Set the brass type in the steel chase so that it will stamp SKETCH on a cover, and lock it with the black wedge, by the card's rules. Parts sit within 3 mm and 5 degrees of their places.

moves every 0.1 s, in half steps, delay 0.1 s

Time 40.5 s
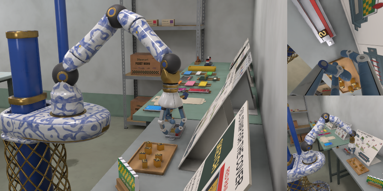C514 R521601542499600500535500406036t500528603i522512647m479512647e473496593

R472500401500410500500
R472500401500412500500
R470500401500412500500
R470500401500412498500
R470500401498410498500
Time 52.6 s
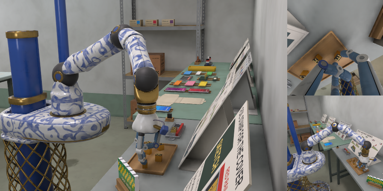C514 R500606491500600499400500495036t500528603i521512647m478513647e480515565

R500508500
hold
hold
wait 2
Ri495497500m505497500
hold
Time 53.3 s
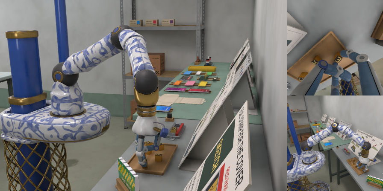C514 R500607491500600499400500495036t500528603i521512647m478513647e481516565

hold
Ri498499500
Ri498499500m502499500
Ri497499500m503499500
Ri496499499m504498499
Rm505498499
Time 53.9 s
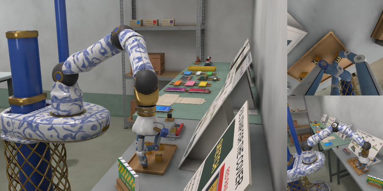C514 R500607491500600499400500495029t500528603i517510647m483510647e481516565

Ri495499498m505498498
Ri495499497
Rm505499497
hold
hold
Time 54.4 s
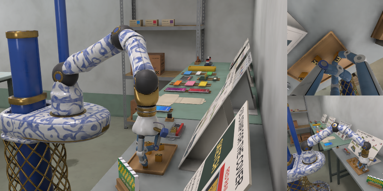C514 R500607491500600499400500495028t500528603i517509646m483509647e481516565

R500490500
R500480500
R500468504500498500500
R503462510500496500500
R510462529500488500500
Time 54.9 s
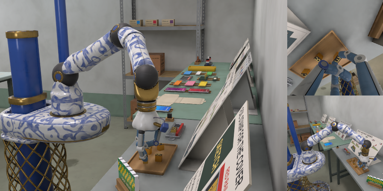C514 R500604491500600499400500494028t500528603i517509646m483509646e480514566

R518466552500478500500
R528470579502466500500
R536470599502456500500e492460574
R539472612500452500500
R540476620500450502500
